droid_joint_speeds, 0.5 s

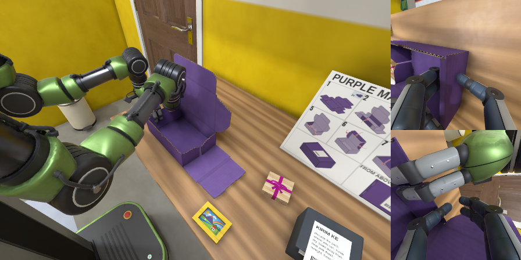R joints -26 9 92 12 -87 -45, 530 117 934, 26 81 -53, 17 51 85, 13, tips 0 -16 146, 12 14 146, -12 15 146. L joints -8 -1 100 -8 -99 -83, 466 109 867, 1 -53 -85, 0 85 -53, 12, tips 0 9 141, 12 -20 148, -12 -20 147. Torso joints 716. Base. Camera 247 -448 1371, 42 56 -71, 78 -63 -3

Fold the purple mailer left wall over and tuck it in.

[0.00, 0.00, -0.07, 0.00, 0.06, -0.02, 0.89, 0.000, 0.000, 0.000, 0.000, 0.000, 0.000, 0.000, 0.000, 0.000, 0.00, 0.00, 0.00, 0.00, 0.00, 0.00, 1.00, 0.000, 0.000, 0.000, 0.000, 0.000, 0.000, 0.000, 0.000, 0.000, 0.000, 0.000, 0.000, 0.000]
